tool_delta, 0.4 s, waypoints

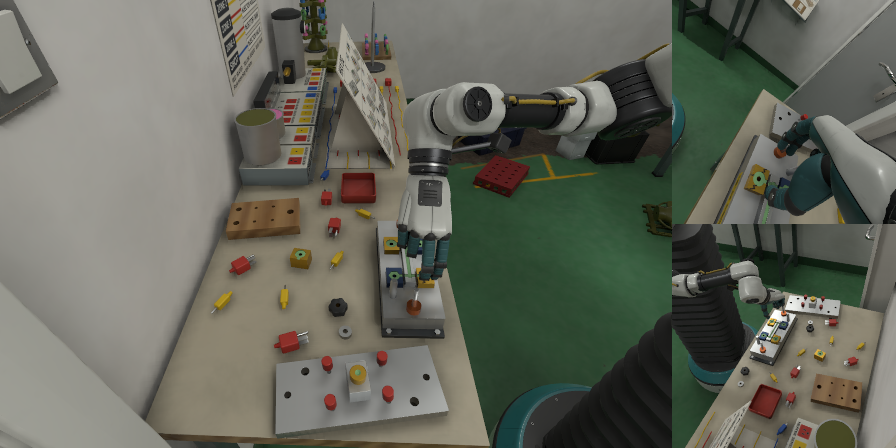R 135 443 404, -2 100 -3, -13 -3 -99, 49, tips 15 15 124, 24 79 125, 6 79 125, -10 40 66, -21 39 60. Base. Camera 550, -3 67 74, 100 4 0

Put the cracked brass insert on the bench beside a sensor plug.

R504491511499501490501t500500500i500500500m500500500r500500500l500500500 B500500500
